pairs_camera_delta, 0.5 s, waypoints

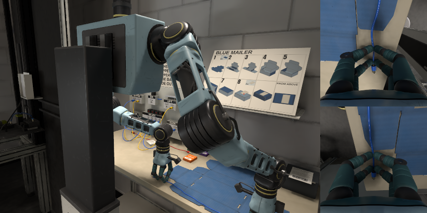R 314 392 626, -2 98 20, 70 -13 71, 0, tips 19 -8 129, 19 7 128, -19 8 129, -19 -8 129. L 9 327 901, -2 98 21, -60 16 -78, 0, tips 18 7 129, 19 -8 129, -19 -8 129, -19 8 129. Base. Camera 520, 2 -98 -21

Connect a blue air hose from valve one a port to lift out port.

R: position x=+0 y=-53 z=-10 rotation rx=+0.0 ry=+0.0 rz=-0.1 thumb thumb_x=+0 thumb_y=+6 thumb_z=-2 index index_x=+0 index_y=-8 index_z=-3 middle middle_x=+0 middle_y=-10 middle_z=-4 ring ring_x=+0 ring_y=+10 ring_z=-4 | L: position x=+2 y=-52 z=-11 rotation rx=-0.1 ry=+0.1 rz=+0.2 thumb thumb_x=+0 thumb_y=-10 thumb_z=-5 index index_x=+0 index_y=+18 index_z=-10 middle middle_x=+0 middle_y=+19 middle_z=-10 ring ring_x=+0 ring_y=-19 ring_z=-10 | base forward=+0 left=+1 turn_left=+0.0
